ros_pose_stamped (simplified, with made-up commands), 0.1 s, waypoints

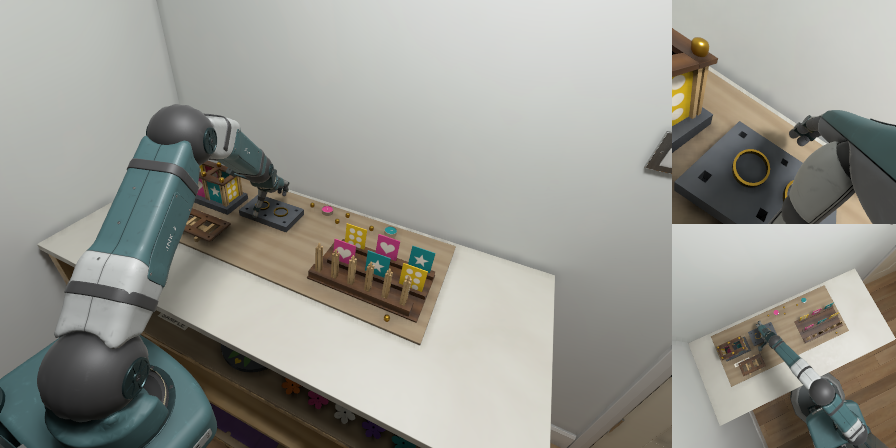R 705 278 56, -2 22 -98, 100 9 0, 96, tips 16 -23 117, 21 117 118, 4 117 118. Base. Camera -7 -368 724, 69 39 -62, 52 -85 4
pose: {position: {x: 0.7047, y: 0.2783, z: 0.0560}, orientation: {x: -0.671, y: -0.733, z: -0.074, w: 0.081}}
gripper: {position: 0.0960}
thumb: {thumb_x: 0.0156, thumb_y: -0.0232, thumb_z: 0.1173}
index: {index_x: 0.0211, index_y: 0.1165, index_z: 0.1176}
middle: {middle_x: 0.0040, middle_y: 0.1175, middle_z: 0.1185}
base: {forward: 0.0000, left: 0.0000, turn_left: 0.000}

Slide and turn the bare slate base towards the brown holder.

pose: {position: {x: 0.7090, y: 0.2759, z: 0.0406}, orientation: {x: -0.670, y: -0.734, z: -0.076, w: 0.081}}
thumb: {thumb_x: 0.0155, thumb_y: -0.0235, thumb_z: 0.1172}
index: {index_x: 0.0216, index_y: 0.1167, index_z: 0.1177}
middle: {middle_x: 0.0040, middle_y: 0.1175, middle_z: 0.1193}
base: {forward: 0.0000, left: 0.0000, turn_left: 0.001}
